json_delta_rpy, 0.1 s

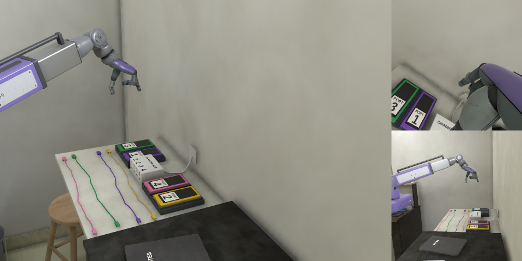R 692 270 315, -1 0 -100, 100 -5 -1, 58, tips 15 -5 122, 16 99 120, 6 37 87, -9 32 79, -19 32 71. Base. Camera 263 -1152 781, 42 82 -39, 89 -45 3

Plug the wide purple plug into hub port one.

{"arm": {"position": {"x": -3.2, "y": 3.2, "z": -8.2}, "rotation": {"roll": 0.1, "pitch": 0.5, "yaw": -3.8}, "grip": 0.47, "thumb": {"thumb_x": 0.0, "thumb_y": 3.2, "thumb_z": -2.0}, "index": {"index_x": -0.1, "index_y": -3.5, "index_z": -2.2}}}
